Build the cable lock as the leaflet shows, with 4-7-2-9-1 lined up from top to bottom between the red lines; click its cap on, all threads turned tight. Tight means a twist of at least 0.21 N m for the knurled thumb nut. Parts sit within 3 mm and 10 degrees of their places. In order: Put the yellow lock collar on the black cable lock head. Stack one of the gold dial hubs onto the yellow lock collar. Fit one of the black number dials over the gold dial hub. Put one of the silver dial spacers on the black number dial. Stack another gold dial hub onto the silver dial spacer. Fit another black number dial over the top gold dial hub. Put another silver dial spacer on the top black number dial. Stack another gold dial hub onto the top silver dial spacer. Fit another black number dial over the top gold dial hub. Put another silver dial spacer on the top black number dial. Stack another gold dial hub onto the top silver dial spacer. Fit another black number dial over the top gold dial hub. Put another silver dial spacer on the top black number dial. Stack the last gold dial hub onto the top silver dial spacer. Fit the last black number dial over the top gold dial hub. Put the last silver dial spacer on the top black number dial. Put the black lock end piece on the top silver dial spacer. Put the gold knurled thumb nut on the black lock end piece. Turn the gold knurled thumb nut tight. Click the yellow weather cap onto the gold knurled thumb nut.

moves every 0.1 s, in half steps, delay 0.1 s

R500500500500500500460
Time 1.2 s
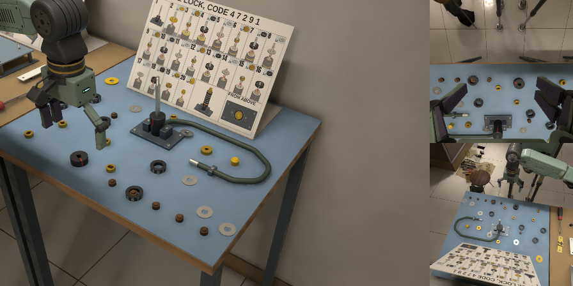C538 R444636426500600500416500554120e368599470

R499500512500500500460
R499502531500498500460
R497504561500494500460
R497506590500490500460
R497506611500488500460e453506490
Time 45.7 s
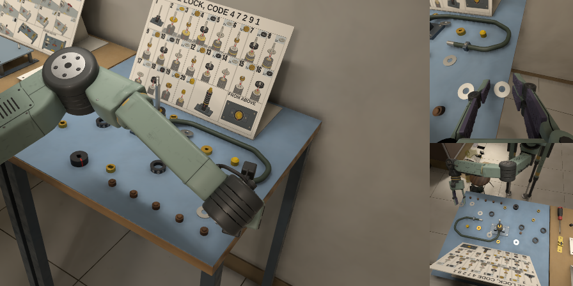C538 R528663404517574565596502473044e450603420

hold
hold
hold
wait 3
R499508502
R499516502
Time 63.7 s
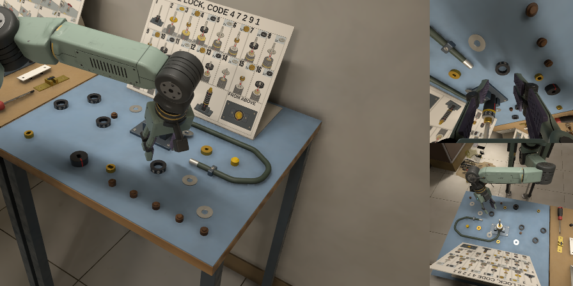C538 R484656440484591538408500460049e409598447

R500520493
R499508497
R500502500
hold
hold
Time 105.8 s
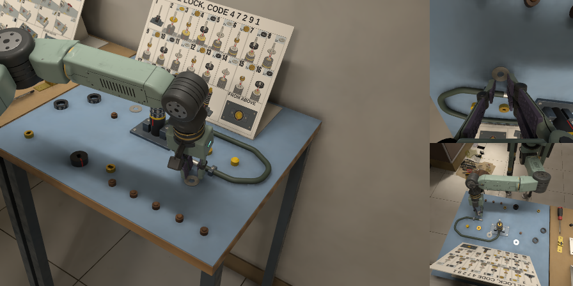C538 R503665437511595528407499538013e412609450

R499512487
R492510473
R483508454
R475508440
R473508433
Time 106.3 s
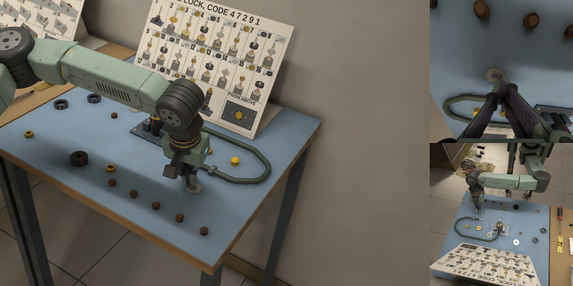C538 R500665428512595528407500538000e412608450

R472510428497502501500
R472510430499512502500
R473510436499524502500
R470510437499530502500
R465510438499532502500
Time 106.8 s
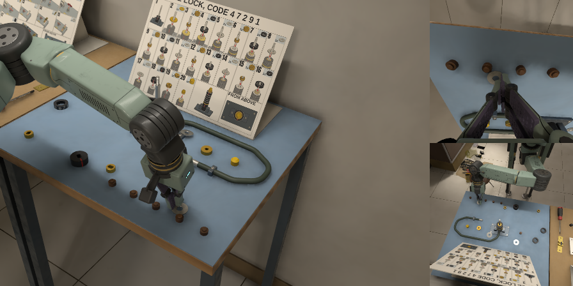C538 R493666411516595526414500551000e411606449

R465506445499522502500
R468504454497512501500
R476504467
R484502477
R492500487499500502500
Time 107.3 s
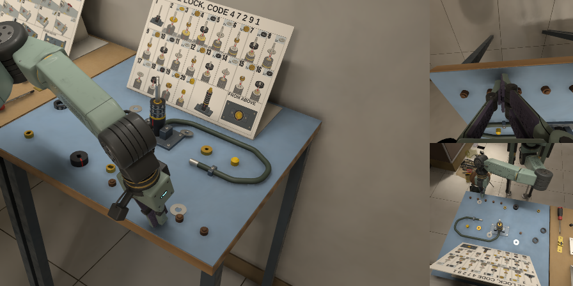C538 R486666400519595523420501560000e410605449

R498498496
R500488500
R500480500
R500484500
hold
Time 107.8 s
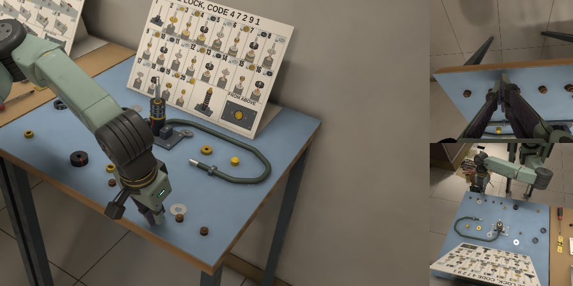C538 R486663400518596523420500561000e410604449

hold
hold
R510498509501512498500
R521494519504528498500
R531488526505550496500
R539486531504568493500
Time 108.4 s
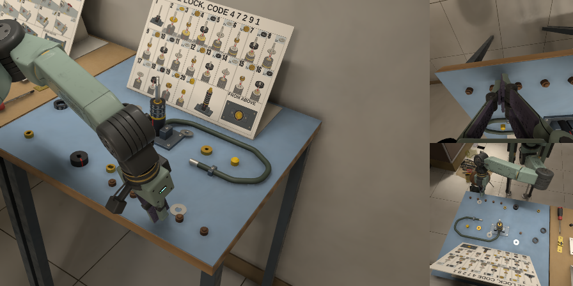C538 R489662402522595522430500572000e408606451

R541488532504570493500
R538490530503560492500
R528494523502540494500
R518500517502520497500
hold
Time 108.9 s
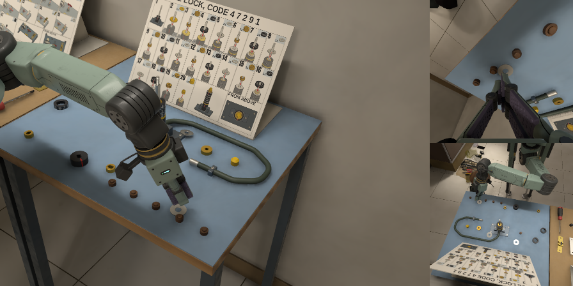C538 R498659410536593509474500597000e402614454

hold
R500500500
hold
hold
hold
R500510500499500504500
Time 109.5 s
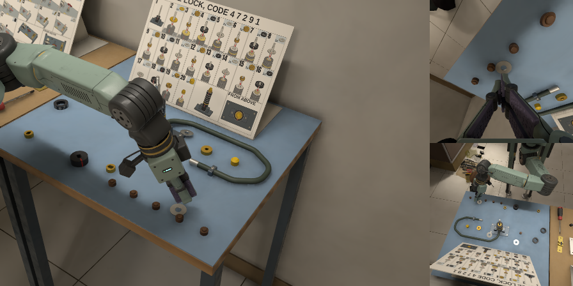C538 R499659411536593509476500597000e402614454

R503520499498500511500
R504526501497502512500
R503526499496502509500
R500522500
R502516501501500503500
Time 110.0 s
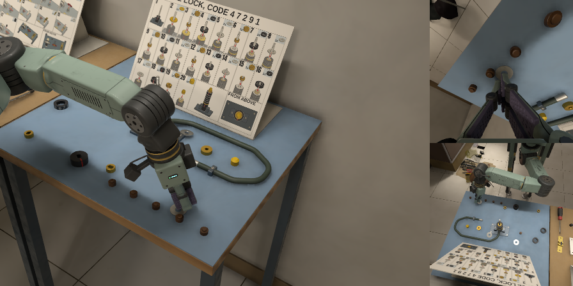C538 R499665410529596507477500597000e405616454

R500508500
R500506500500498500500
R497506501498490499500
R492506502500480500500
R486506500500468500500e501494498
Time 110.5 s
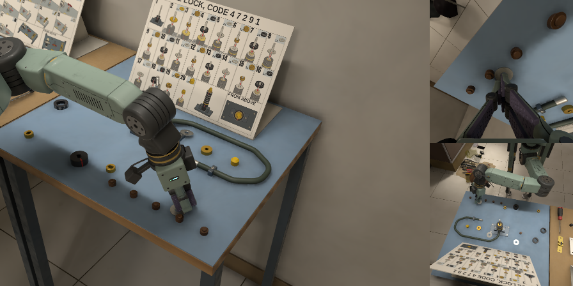C538 R499666411528596509469500595000e406615454

R481506499500458500500
R479506495499448502500
R477506492499440502500
R478506485500446500500
R477506480501454498500
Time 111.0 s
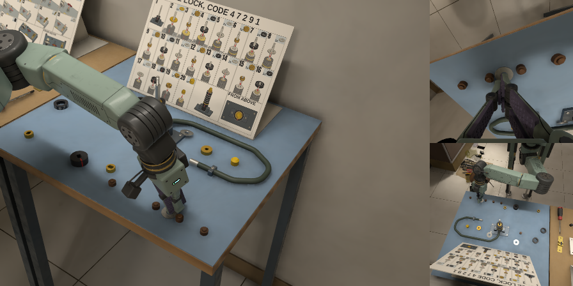C538 R494666409521595521430500571000e409609451

R476506474502472497500
R474506470503486499500
R474506468
R475504469496500502500
R479504474495500504500
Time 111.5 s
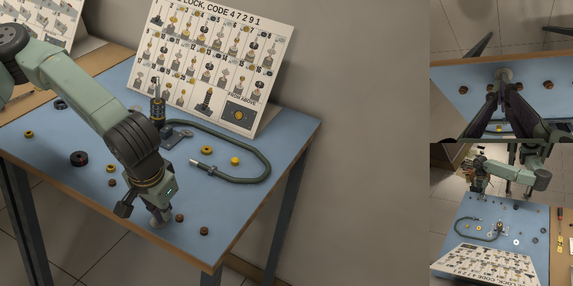C538 R488666402519595525421500561000e411606449

R485502483495500504500
hold
R498498496
R500488500
R500480500
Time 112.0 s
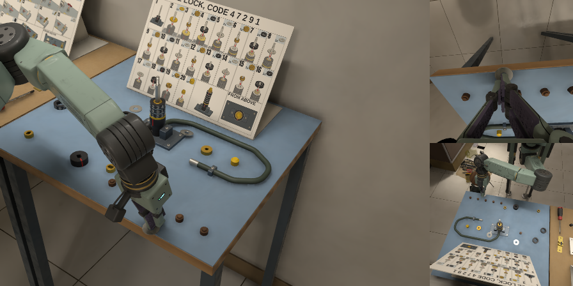C538 R486665400518596523421500561000e411606449

R500484500
hold
hold
hold
R498500499495488504540
R496500499488474507540
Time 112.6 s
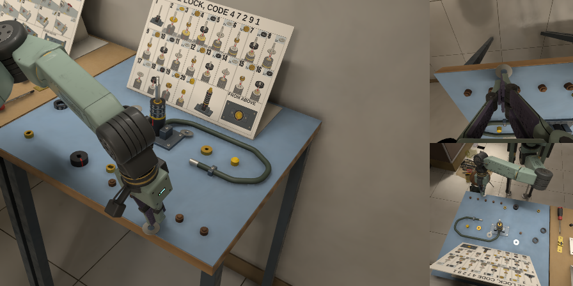C538 R486663400517596523420500560000e411605449

R494500498479460510540
R491500499472448513536
R492500497468442512500
R494500498464440507500
R494498498464440503500
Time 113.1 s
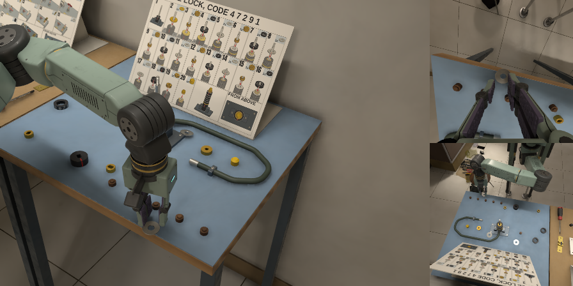C538 R484663399502600502402501519034e409609451

R495498497465438498500
R495500497465438495500
R497500498463438490500e433546525
R497498498467440485500
R496500499468440483500
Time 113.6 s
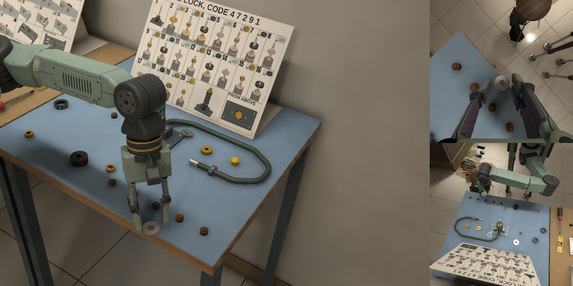C538 R483662398515595473408503460041e393619457

R497500501470438480500
R497498501474440475500
R497498501477442473500
R497500501482448476500
R498502499488462482500
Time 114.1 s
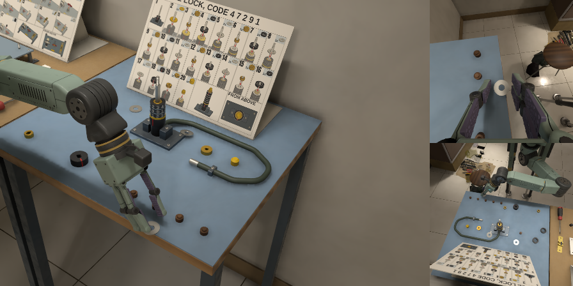C538 R482662398551580469444503417041e369626458

R498502499492476487500
hold
hold
R502500501500500500500
hold
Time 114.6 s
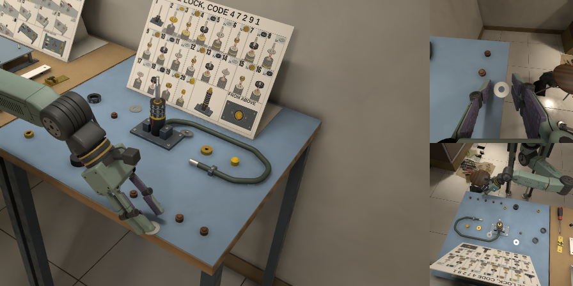C538 R482662398562574474458503409041e365627457

hold
hold
R500510500
R500520500
R500520500
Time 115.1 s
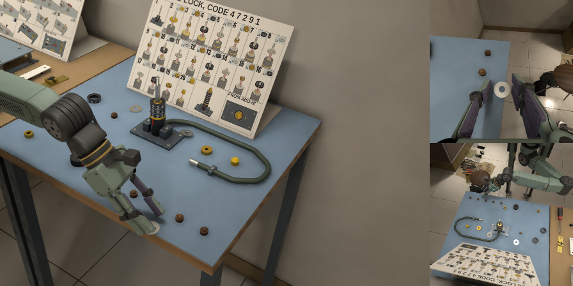C538 R482664398562574474458503409041e365628457

R502516501
hold
hold
hold
R500500500500500500491
hold
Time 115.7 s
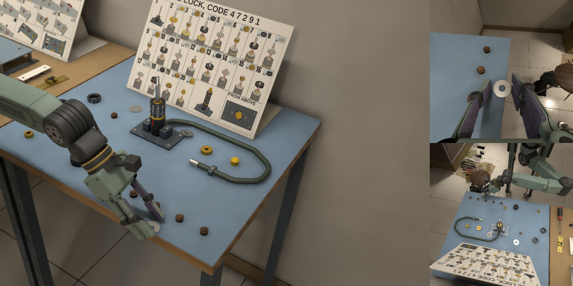C538 R482666398562574474458503409040e365629457

hold
hold
hold
hold
R503486507
R506466516
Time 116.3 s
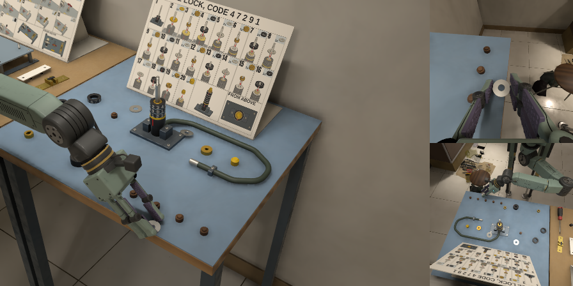C538 R482665399562574474458503409033e365629457

R508446534500498500500
R508434556
R502434579
R497436594500498500500
R494438602
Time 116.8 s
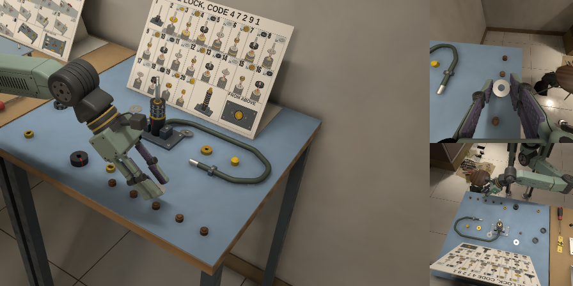C538 R483648417562574475460503409033e361626456

R492440601500498500500
R493440604500496500500
R492440605
R492440605500496500500
R492442605
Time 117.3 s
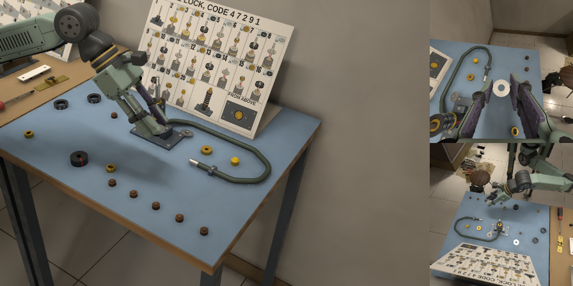C538 R481631445563574476462502408033e360624456

R493446604
R494450605503496499500
R497466594
R497482583
R499494555
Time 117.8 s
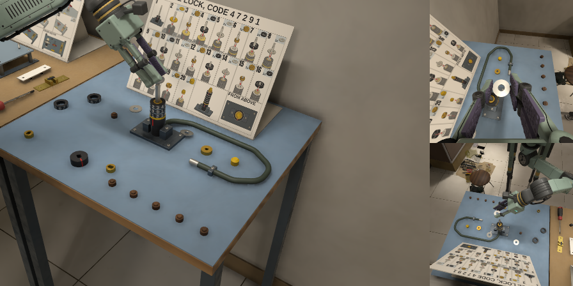C538 R479620471563574477463503407033e367619456

R500500536
R502502516
hold
hold
hold
hold
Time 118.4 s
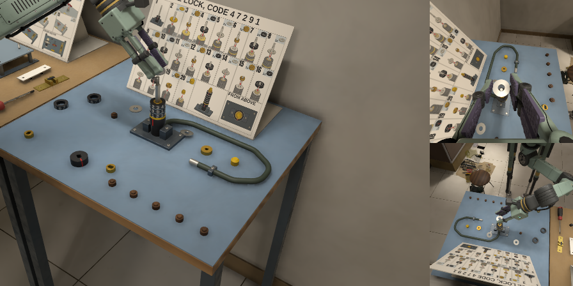C538 R479620476563574477463503407033e368619457

R500512500
R499522502
R499530502
R500532500
R500532500
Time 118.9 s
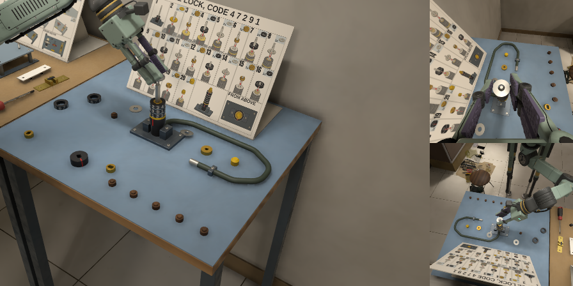C538 R479626476563574478463503407033e367622457

R498532499499500502500
R500538500
R500546500
R500540500
R500528500
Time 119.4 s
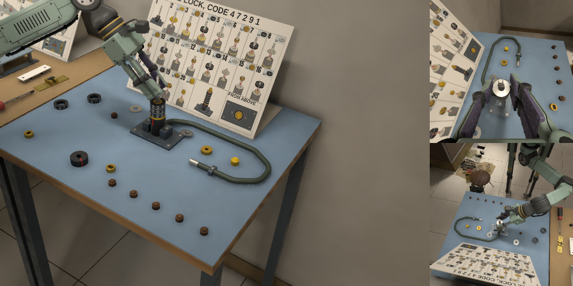C538 R478637476563574477464502407033e364628457

R500514500
hold
hold
hold
R500498500500500500511
hold
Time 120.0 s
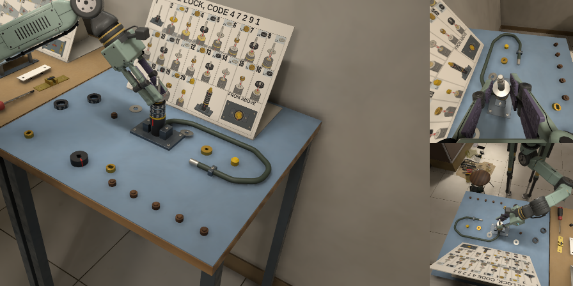C538 R478639476563575477463502407033e364629457

hold
hold
R493492503
R481480507
R469466510
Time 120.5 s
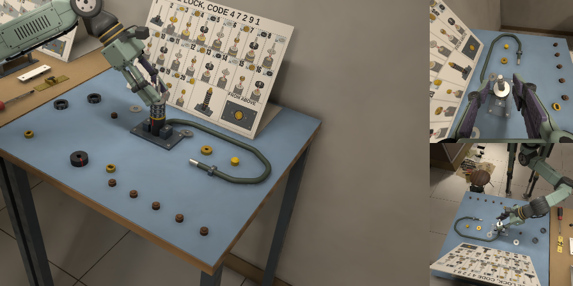C538 R477637477563575477463502407044e363628457

R463456511
R461460505501500503500
R463474494503504507500
R469498474505508513500
R475524454508512520500
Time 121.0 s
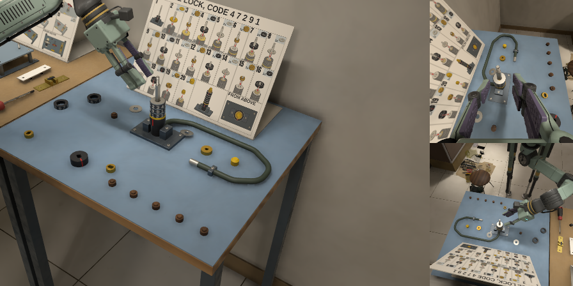C538 R467629477560577477462503408044e359623455

R478542437514518529500
R479552428519524537500
R478556422521526541500
R476556421522526542500
R476556421525524538500
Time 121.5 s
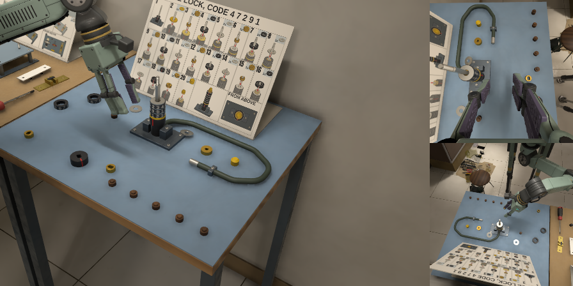C538 R461641458529594483444502417044e361614454

R478556425524522536500
R482556434521520529500
R486550449515514520500
R490540469508508513500
R496528485
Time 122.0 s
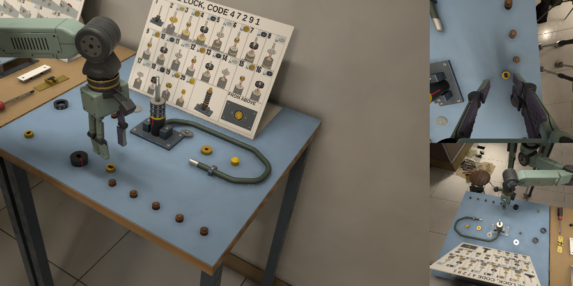C538 R456656441501600500430501429044e367608454

R499520494
hold
hold
hold
R500500500
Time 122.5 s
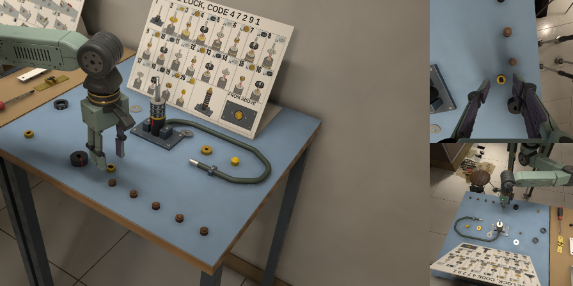C538 R456659440500600500429500429044e367609454

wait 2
R500516500500500500490
R500530500
R500532500
R500524500
R500512500
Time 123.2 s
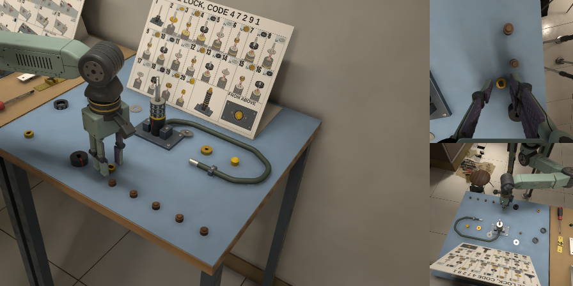C538 R456665440500600500429500429034e367612455

hold
hold
R500500500500500500482
hold
hold
hold
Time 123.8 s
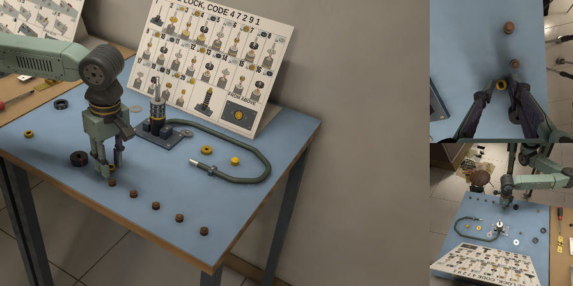C538 R456666440500600500430500429023e367612455

hold
hold
R500498500500500500494
R500486500500498500500
R500470500502496501500
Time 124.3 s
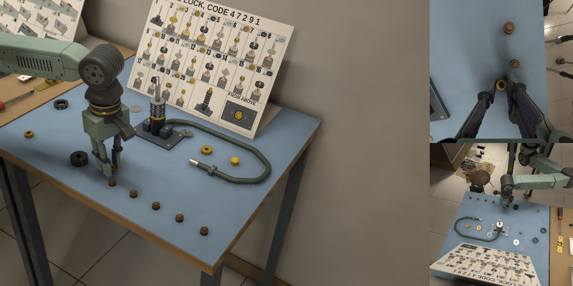C538 R456665440500600500430500429020e367612455

R504456505502486501500
R510446514500472500500
R520430531500452500500
R529422543500436500500
R536418553500422500500
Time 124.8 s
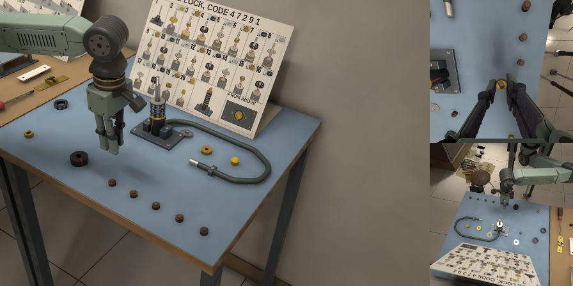C538 R460648446500600500458500409020e371601452

R541418561500412500500e544450481
R542418562501410498500e554472491
R541420564503410499500e560474490
R543432565502420501500
R543442565503430499500
